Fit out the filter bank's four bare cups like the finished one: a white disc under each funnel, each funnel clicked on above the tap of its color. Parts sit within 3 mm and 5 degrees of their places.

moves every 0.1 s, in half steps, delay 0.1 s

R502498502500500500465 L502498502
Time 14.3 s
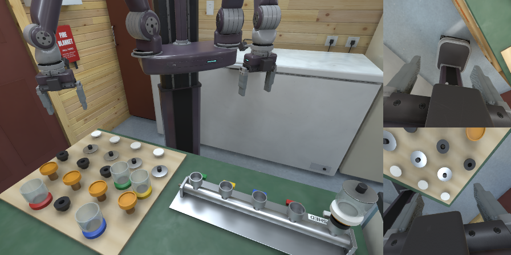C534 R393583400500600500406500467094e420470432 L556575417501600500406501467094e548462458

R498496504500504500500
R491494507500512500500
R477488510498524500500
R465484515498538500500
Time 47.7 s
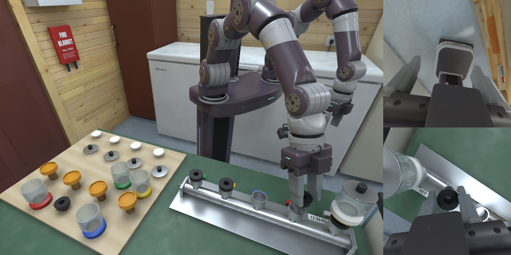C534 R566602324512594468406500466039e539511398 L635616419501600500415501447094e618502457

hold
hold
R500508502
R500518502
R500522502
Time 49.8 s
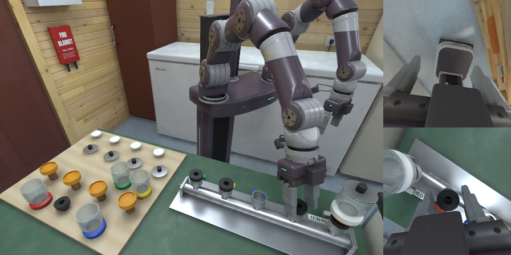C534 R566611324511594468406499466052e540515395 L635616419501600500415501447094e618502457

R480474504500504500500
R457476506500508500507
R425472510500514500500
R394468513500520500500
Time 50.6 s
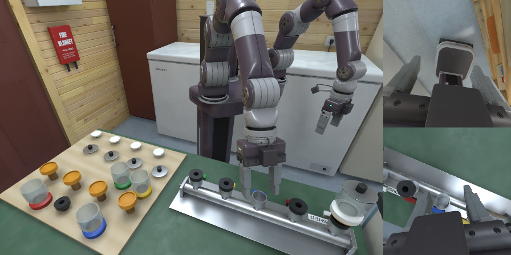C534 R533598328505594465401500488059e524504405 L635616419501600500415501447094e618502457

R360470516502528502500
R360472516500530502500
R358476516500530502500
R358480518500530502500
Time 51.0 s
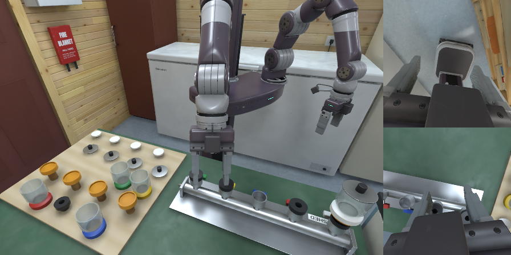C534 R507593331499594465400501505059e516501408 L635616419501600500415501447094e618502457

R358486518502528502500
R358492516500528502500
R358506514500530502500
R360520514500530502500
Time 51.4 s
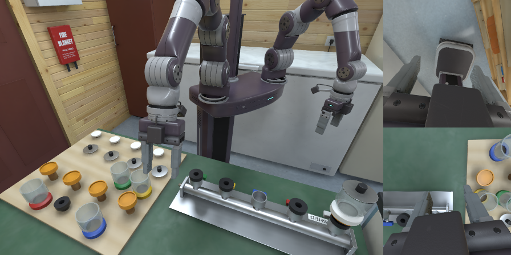C534 R478591334492594466403501525059e505502409 L635616419501600500415501447094e618502457

R364538514500528502500
R368550515500528502500
R370558513500528502500
R372562513500528504500
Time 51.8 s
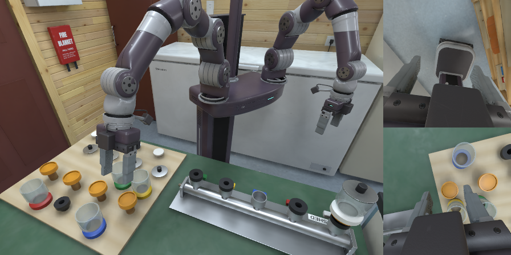C534 R449598337486594469410501545059e492510404 L635616419501600500415501447094e618502457

R374562513500526504500
R374558513500526502500
R380554514498526502500
R392546513498524502500
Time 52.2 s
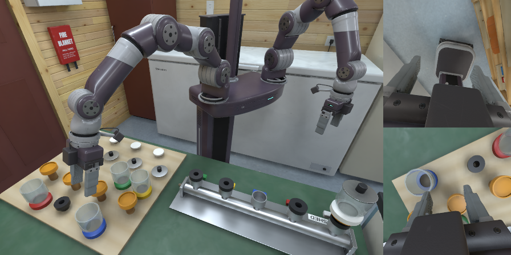C534 R422611339480594473421501561059e476525400 L635616419501600500415501447094e618502457

R421532509500516504500
R449518506500510504500
R478506504
R494500501
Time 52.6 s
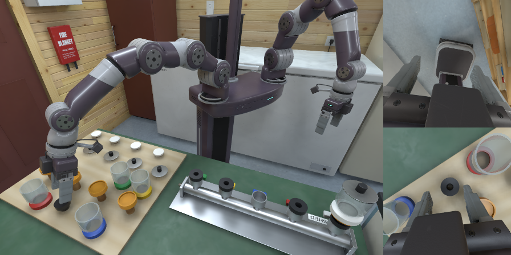C534 R405619341477594476429500570059e467538398 L634616419501600500415501447094e618502457

hold
hold
R498508500
R496518498
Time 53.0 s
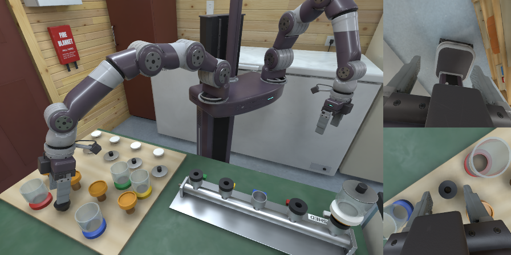C534 R404619341476594475429500571059e466540398 L635616419501600500415501447094e618502457

R494524495
R495526494
R494524495
R496520498
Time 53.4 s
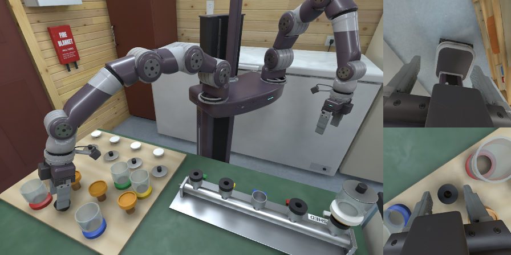C534 R403625340476594476429500571059e465546396 L635616419501600500415501447094e618502457

R498512500
R498504500
hold
hold
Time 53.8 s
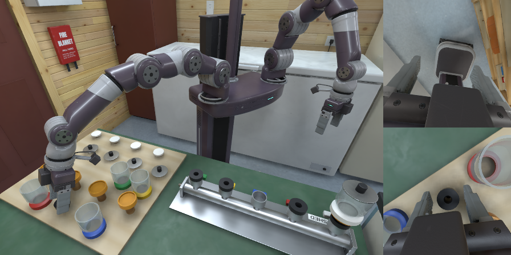C534 R402628339476594476429500571059e464548396 L635616419501600500415501447094e618502457

R502498502498502500460
R502498502500502500460
R500498502500500500460
R500498500500500500490
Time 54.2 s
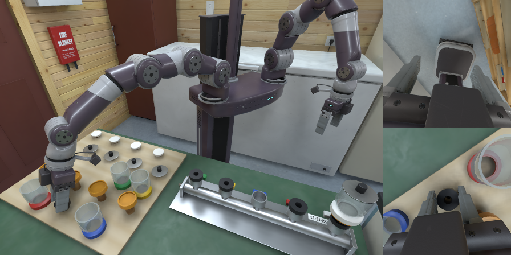C534 R402628339476594476430500571040e464548396 L635616419501600500415501447094e618502457

R500498502500500500490
R502498502500500500490
hold
hold
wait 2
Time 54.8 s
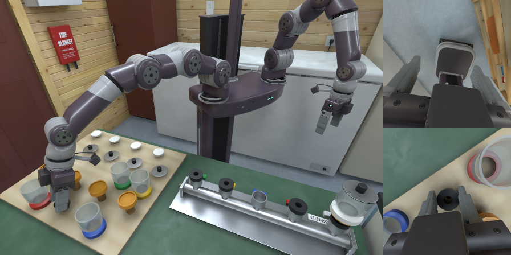C534 R402628339476594476430500571040e464548396 L635616419501600500415501447094e618502457

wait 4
R504484502
R508468503500498500500
R524442502500494500500
R548424502500490500500
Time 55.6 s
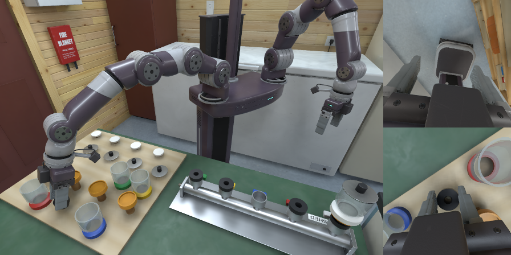C534 R403624339476594475429500570040e465545396 L635616419501600500415501447094e618502457

R580420501500484500500
R606430499500478498500
R620442500500474498500
R627452499502474498500
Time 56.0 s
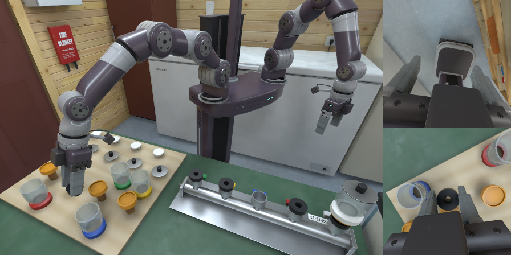C534 R424608338479593471419500559040e478522400 L635616419501600500415501447094e618502457

R629462497502474498500
R631468497502474498500
R633472497500474498500
R633474495500472498500
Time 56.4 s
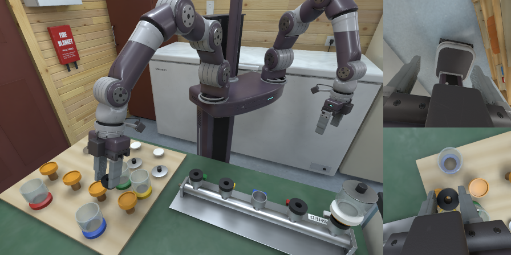C534 R451601337484594468410499543040e493510404 L635616419501600500415501447094e618502457

R633478495500472498500
R633482495502474498500
R635486496502474498500
R635488494500472498500
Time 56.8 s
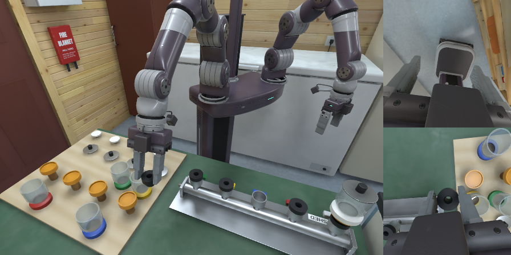C534 R479597335490594467403499525040e506504408 L635616419501600500415501447094e618502457

R635492494500472496500
R635496494500472496500
R635500496500472498500
R635504496500472498500
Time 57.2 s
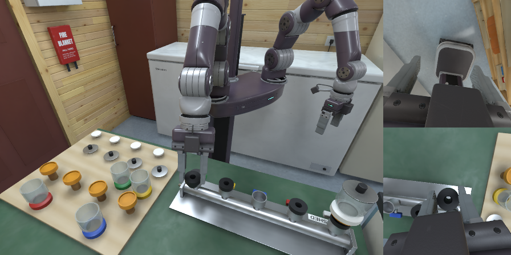C534 R507597333497594466400499506040e516502409 L635616419501600500415501447094e618502457

R635510498500472498500
R633514499498474498500
R620516502498476498500
R602518505500478498500
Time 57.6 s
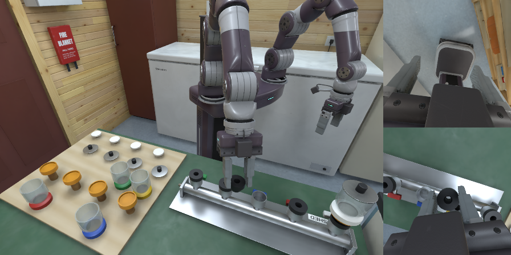C534 R534600332503594466401499488040e526503407 L635616419501600500415501447094e618502457

R572514504500484498500
R544506504
R520502504500496498500
hold
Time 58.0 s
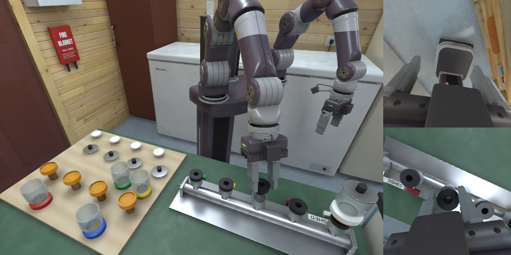C534 R545602333507594467402500480040e530505405 L635616419501600500415501447094e618502457

hold
hold
hold
R500506502
R500516502
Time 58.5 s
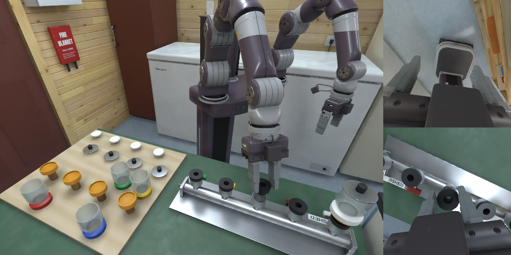C534 R545602333507594467402500480040e530505405 L635616419501600500415501447094e618502457

R500522502
R500522502
R500520502
R500520502
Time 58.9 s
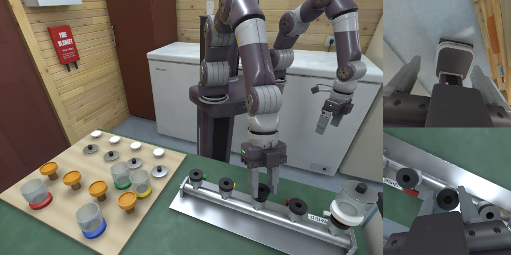C534 R545608333507594467402500480040e530507402 L635616419501600500415501447094e618502457

R500516502
R500512502
hold
hold
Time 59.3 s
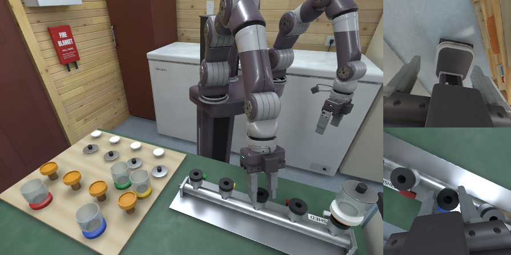C534 R545611333507594467402500480040e531509401 L635616419501600500415501447094e618502457

R500500504500500500512
hold
hold
hold
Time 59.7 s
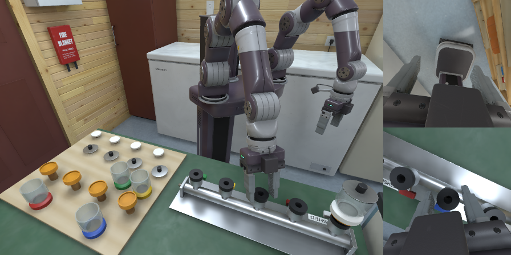C534 R545611333507594467402500480052e531509401 L635616419501600500415501447094e618502457

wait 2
R498482502
R494466501
R475454506500506500500
R449450512498512500518
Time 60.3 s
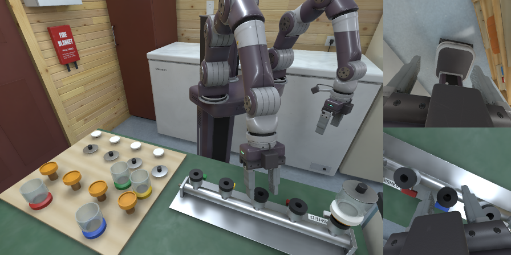C534 R542605333507594466402500482052e529506404 L635616419501600500415501447094e618502457

R414456521498520500500
R383468526498526502500
R367484529498530502500
R363494530500530500500
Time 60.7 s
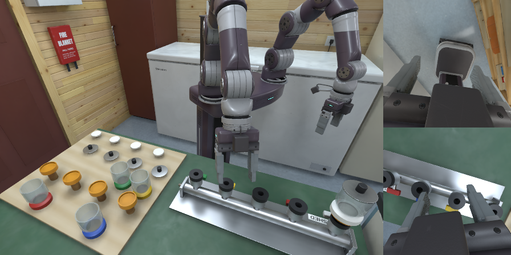C534 R520599338501593464400501499070e521500412 L635616419501600500415501447094e618502457

R363500530500530502500
R361504532498532502500
R361508532498532502500
R361510532498532502500
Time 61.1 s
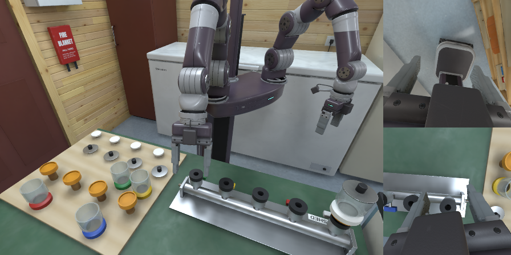C534 R492600344494593463402502520070e511500415 L635616419501600500415501447094e618502457

R361512532500532504500
R361514534500532504500
R363516534498532504500
R363516534498532504500
